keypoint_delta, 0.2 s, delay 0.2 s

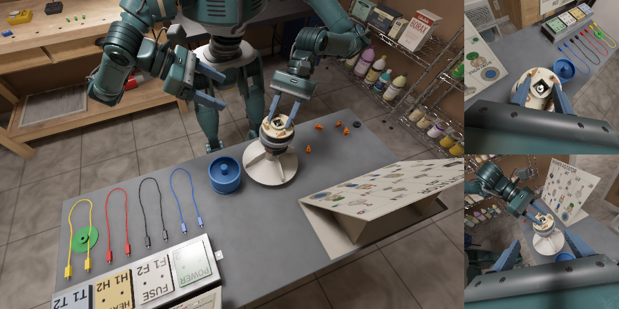R -40 324 396, 83 56 2, 2 0 -100, 88. L 119 436 401, -34 73 -59, -86 0 50, 42. Base. Camera 676, -3 83 55, 100 3 0

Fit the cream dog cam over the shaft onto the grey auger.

R500500500 L501505500505500496495500502
